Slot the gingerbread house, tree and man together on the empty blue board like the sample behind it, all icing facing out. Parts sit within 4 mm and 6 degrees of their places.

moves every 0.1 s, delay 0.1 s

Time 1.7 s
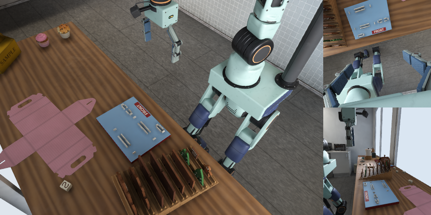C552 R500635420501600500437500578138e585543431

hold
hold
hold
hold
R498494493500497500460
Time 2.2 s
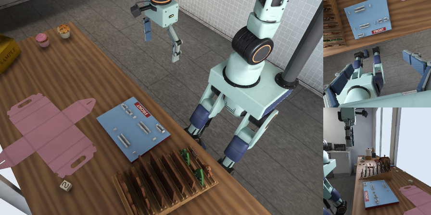C552 R500635421501600500437501578138e585543431

R495489482500493500460
R491491465500487500460
R487498452500482500460
R484504443500479500460
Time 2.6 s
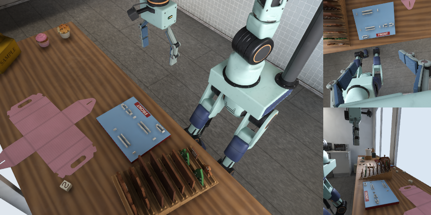C552 R497632407501600500424501565108e580543428

R484507440500478500460
R484509441500478500460
R484510440499478501460
R484510440499478501460
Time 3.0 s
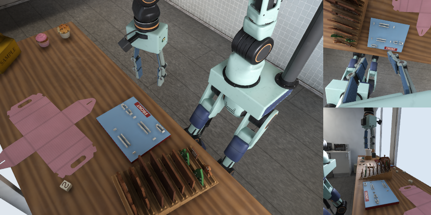C552 R490636381501600501407501537050e567544418

R484510440499477501472
R483510440499477500500
R483510441499478500500
R483510442499479501500
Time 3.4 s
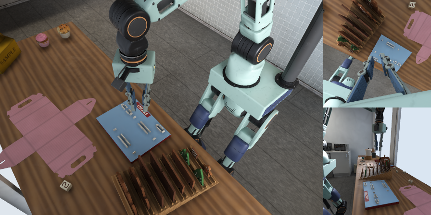C552 R483640355501600501400501503022e553550404

R483510440499478501500
R483511440499477501500
R483513442499478501500
R485515444499479501500
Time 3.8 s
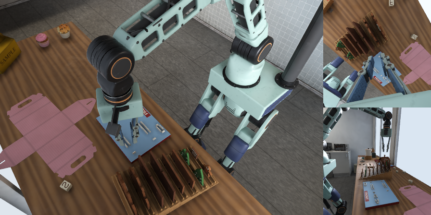C552 R477645329501600501405501470022e539562389

R486518450499482501500
R489519466498487501500
R493517481499493501500
R496509493499497501500
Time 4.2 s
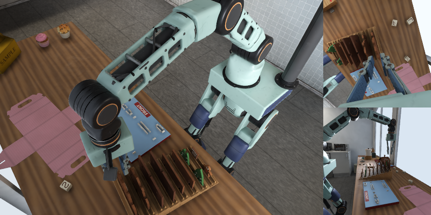C552 R473653313500600501413501451022e532574378

R499503498
hold
R500499501
hold
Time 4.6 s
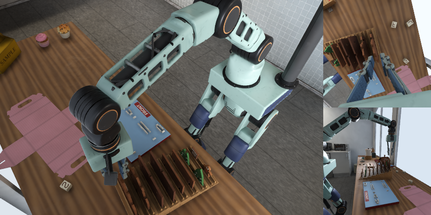C552 R473654313500600500413500451022e532575378

hold
R505507499
R509514498501501499500
R507518498
R502519499
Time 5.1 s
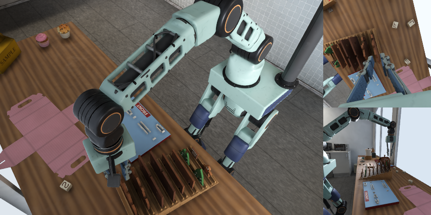C552 R475657312501600501413501451022e532575377

R500523500
R501525500
R501521500
R500513500
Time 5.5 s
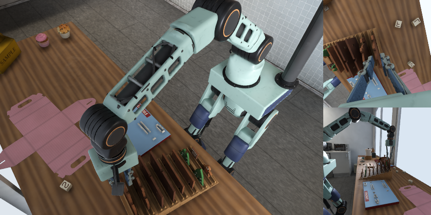C552 R475667312501600501413501451022e531576376

R500506500
R500502500
hold
hold
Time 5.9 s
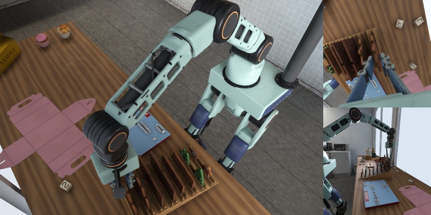C552 R475670312501600501413501451022e531577376

R500500500500500500485
hold
hold
hold
hold
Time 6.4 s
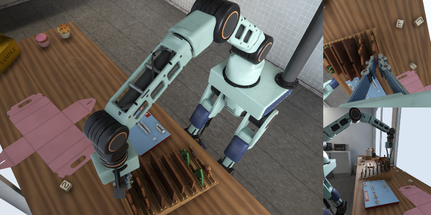C552 R475670312501600501413501451006e531577376

hold
R500500500500500500497
hold
hold
hold
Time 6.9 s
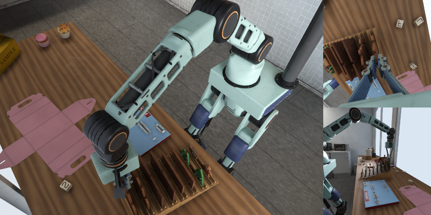C552 R475670312501600501413501451006e531577376

hold
R500490500
R500479500
R500464502500502500500
R499455505500505500500
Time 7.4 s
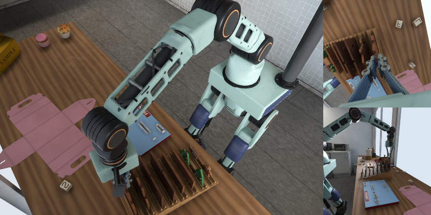C552 R475664312501600501413501452006e532575377

R498450511500514500500
R497456518500524500500
R496473523500532500500
R496492525500535499500
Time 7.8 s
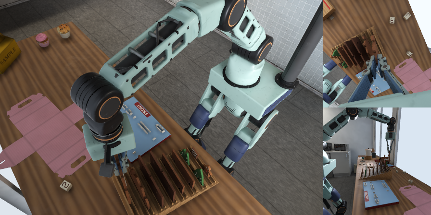C552 R474644318500600500403500476006e535569382

R495505526500536499500
R496511526500535500500
R496514526501536500500
R496514526501536500500
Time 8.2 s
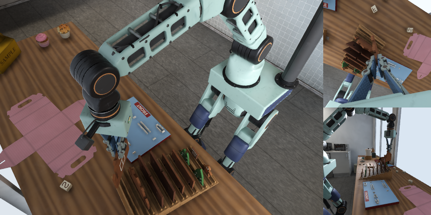C552 R472647329501600500404501529006e538564386

R496515526500536500500
R496513526500535500500
R496513526500536500500
R496514526500536500500e506496501
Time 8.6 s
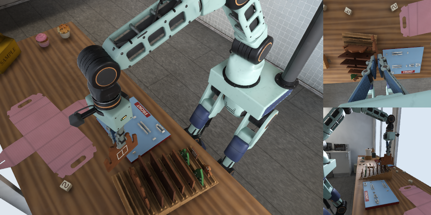C552 R470653341501600500433501574006e541561389

R496514526500536500500
R496513525501535500500
R495513526501535500500
R496514525500536500500
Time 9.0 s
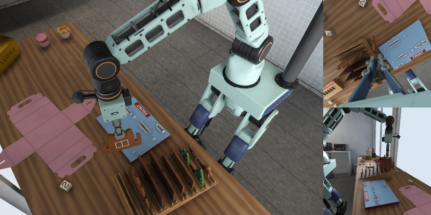C552 R468659352501600500481500598006e542560390

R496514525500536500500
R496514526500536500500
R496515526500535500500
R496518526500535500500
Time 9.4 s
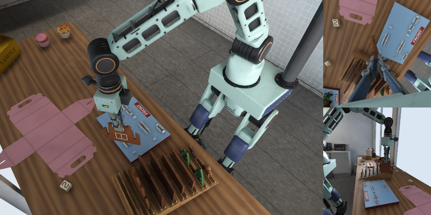C552 R466665363501600499535500594006e542560390

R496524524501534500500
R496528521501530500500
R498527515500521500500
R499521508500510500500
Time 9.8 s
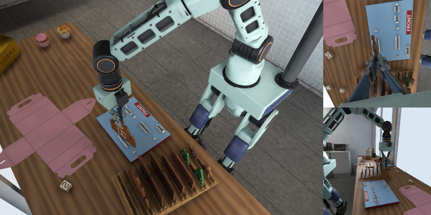C552 R465676373501600500574500567000e539563388

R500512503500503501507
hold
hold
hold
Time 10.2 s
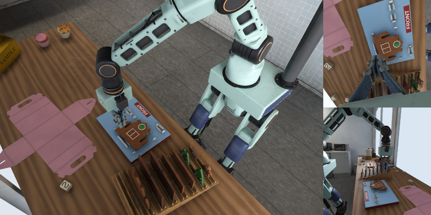C552 R465680374500600500577500563004e538563387

R501495500497504500540
R502491501493509500540
R504494503487516501540
R506502504482522501540
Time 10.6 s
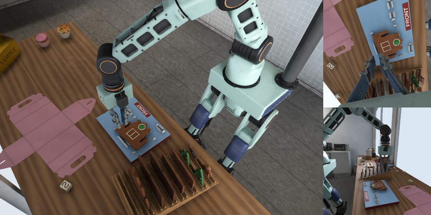C552 R465678374499600493583505556028e540560392

R507508504479526501540
R507512504478526501540
R507514504477527502540
R507514505477528502540
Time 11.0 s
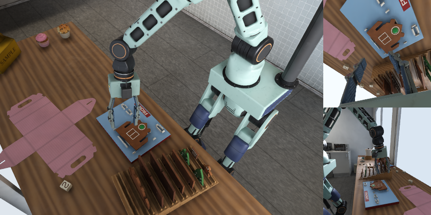C552 R468682376489593464597518516085e539556405

R506514505478527501540
R506514504479525500532
R506515504479526501500
R505515503479526501500
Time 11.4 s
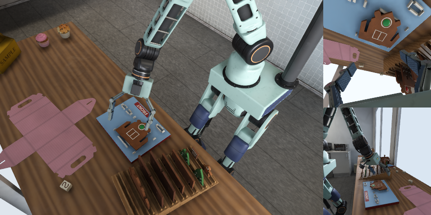C552 R471688378469577445594517471138e534557414

R504518504479526501500
R503521505480525502500
R502522506485520502500
R501521505490513501500
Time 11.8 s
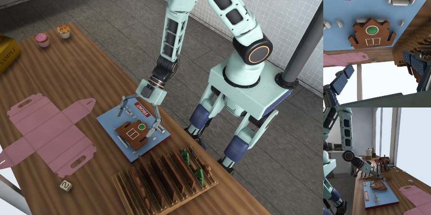C552 R474697380446559441576504435138e518570413

R500513502495506500500
R500505500498502500500
hold
hold
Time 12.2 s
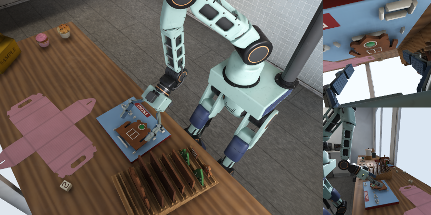C552 R474701381440555442570500429138e513575413

hold
R499502499
R499504499501500499500
R499506500
R499505500500500499500
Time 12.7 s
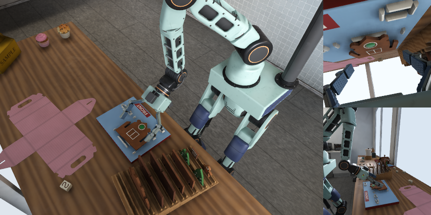C552 R473702380441556442570500429138e512576413

R499506500500500499500
R499506499501500499500
R499506499501500499500
R499506500
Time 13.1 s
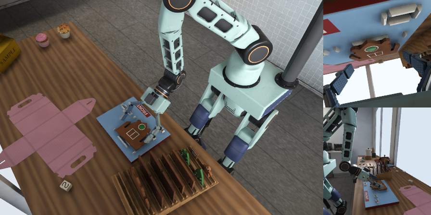C552 R473705380441557442570500429138e511577412

R500506500
R500505500
R500505500
R500506500
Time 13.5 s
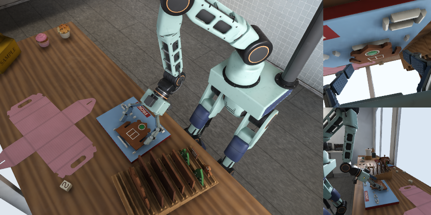C552 R473707380442557442570500429138e509580412

R500506500
R500506500
R500506500
R500505500
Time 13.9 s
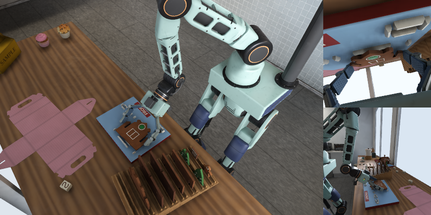C552 R473710380442557442570500429138e507583411

R500504500
R500500500
hold
hold
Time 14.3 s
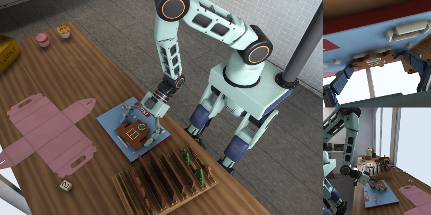C552 R473711380442557442570499429138e507583411

hold
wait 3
R500499501
R500498501
R500498500
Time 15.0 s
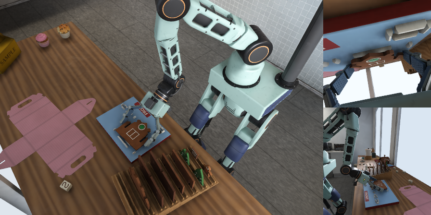C552 R473710380442557442570500429138e507583411

hold
hold
hold
R500500500500500499485
hold
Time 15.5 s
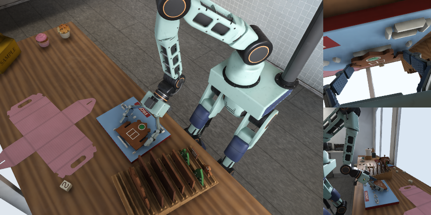C552 R473710380442557442570500429138e508582411

hold
hold
hold
hold
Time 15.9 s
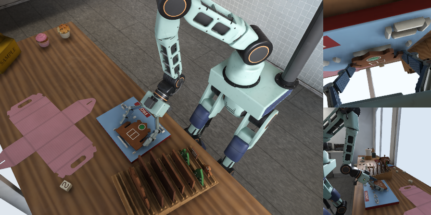C552 R473710380442558442570499429131e508582411

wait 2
R500491500
R500482500
R500475500
R500472499502500498500
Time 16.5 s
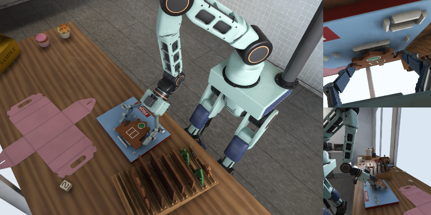C552 R473705380442558443570499429131e513575412

R498475497508500491500
R496480496514501484500
R496487498514501485500
R497494501510501491500
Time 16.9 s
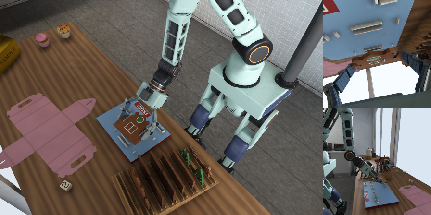C552 R472695379452573452569498428131e532558413

R498499500506501493500
R499499499505501494500
R499498499506500494500e505496502
R499499499506500493500
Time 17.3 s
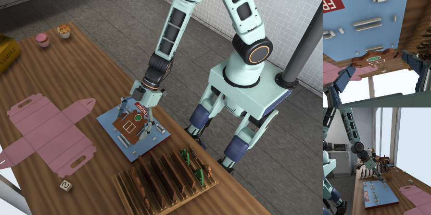C552 R471694379460582460568498427131e536556414

R499500498505500493500e501499506
R497498499505501494500
R497497497505501494500
R496498499506501494500e503501482
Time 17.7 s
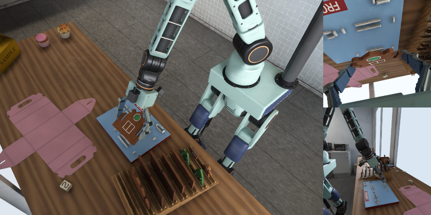C552 R470693378468589467568498427131e536555415

R498501499507500493500e504503473
R499501500507501493500
R500500499506501493500
R499499499506501493500
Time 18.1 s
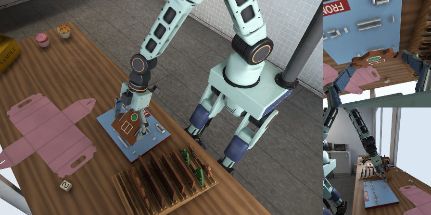C552 R469693377477594476567498426131e538557403

R498499499507501493500
R498500497509501489500
R496499496515501482500
R493499496521501476500
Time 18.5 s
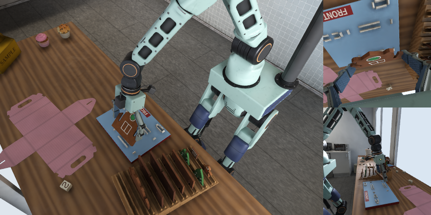C552 R468693377492599488566497425131e536564389

R492499496524501475500
R494501496523502476500
R495504496520502477500
R496508497517501480500
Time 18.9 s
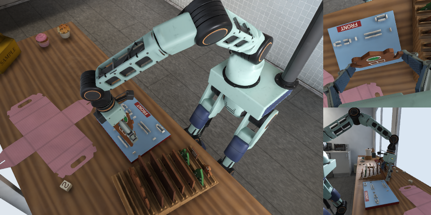C552 R465692375527594522564500423131e521590374

R497513498511501486500
R499514499506501492500
hold
R500503499
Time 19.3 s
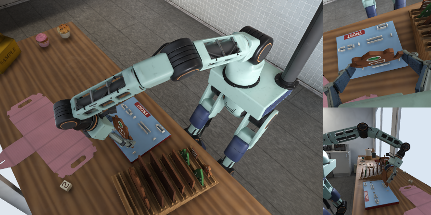C552 R464696374543583536563501422131e513607373

R500500499499500500500
hold
R500501500
R499503499500500499500
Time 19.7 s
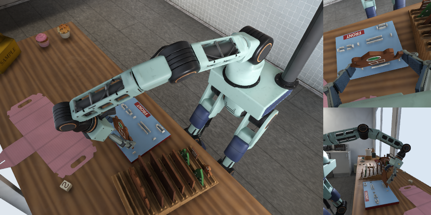C552 R464697374543583536563501422131e512607373

R498505498
R498505498501500499500
R499505499
R500506500
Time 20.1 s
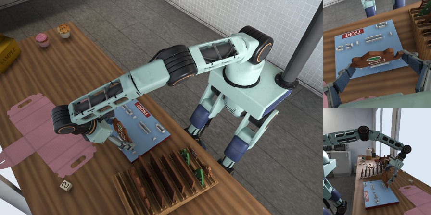C552 R464699373544582537563501422131e511611374

R500506500
R500505500
R499505500
R499505500
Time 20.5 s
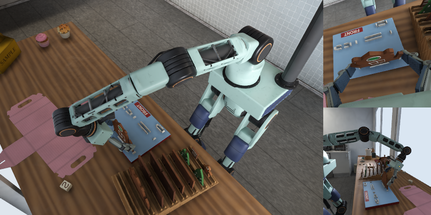C552 R464701373545582537563500422131e510613374

R500506500
R500506500
hold
R499501500499500500500
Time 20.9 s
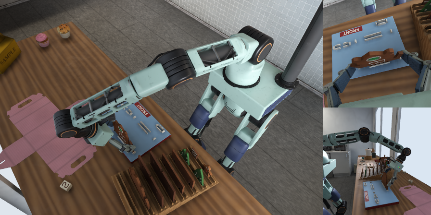C552 R464703373544582537563501422131e510613373

hold
R500500500500500500500
hold
hold
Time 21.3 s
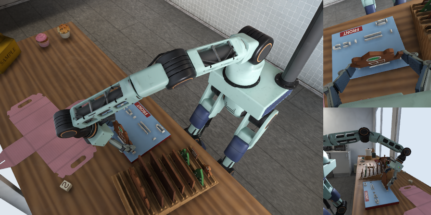C552 R464703373544582537563501422131e510613373

hold
hold
R500500500500500500510
hold
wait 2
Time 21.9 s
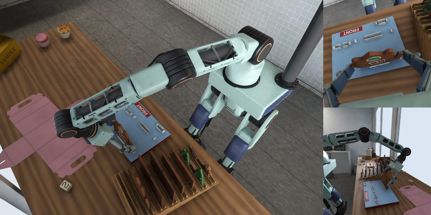C552 R464703373544582537563501422138e510613373

hold
hold
R497495498499500500500
R493490495
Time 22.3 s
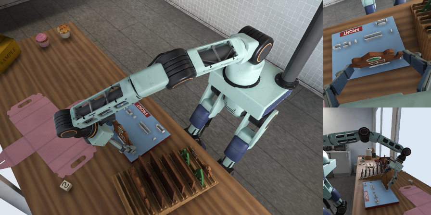C552 R464703373544582537563501422138e510613374

R490484492
R489481491
R490482493
R493487495
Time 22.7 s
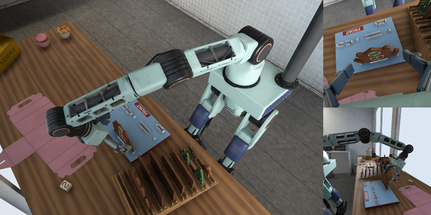C552 R459695370544582536563500422138e507617376

R497493497
hold
hold
hold
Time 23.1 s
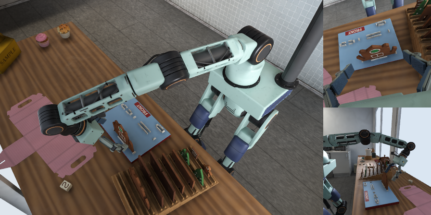C552 R458693369544582536563500422138e506618377

hold
hold
R499490500497500504460
R499478499493500509460
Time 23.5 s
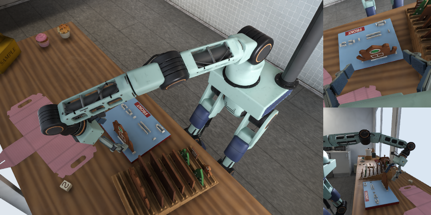C552 R458693369544582536563500422138e508614377

R500462498488499514460
R502454495486497516460
R510456481487485511460
R518465466490473505460
